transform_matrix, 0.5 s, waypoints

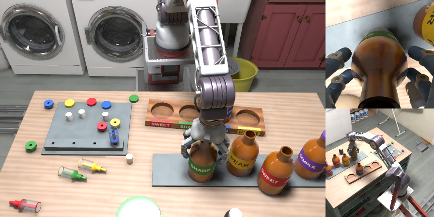R 965 27 119, 0 0 -100, 30 95 0, 81, tips 18 -48 147, 18 49 147, -18 49 147, -18 -49 146. Base. Camera 1468 -141 862, -68 6 -73, 8 100 1
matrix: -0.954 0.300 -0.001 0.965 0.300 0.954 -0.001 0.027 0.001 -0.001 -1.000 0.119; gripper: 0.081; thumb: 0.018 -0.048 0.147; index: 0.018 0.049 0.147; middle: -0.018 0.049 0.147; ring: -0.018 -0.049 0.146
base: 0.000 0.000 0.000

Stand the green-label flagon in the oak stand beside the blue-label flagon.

matrix: -0.954 0.298 0.002 0.965 0.298 0.954 -0.002 0.027 -0.002 -0.001 -1.000 0.114; gripper: 0.054; thumb: 0.018 -0.022 0.143; index: 0.018 0.007 0.138; middle: -0.018 0.007 0.138; ring: -0.018 -0.006 0.138
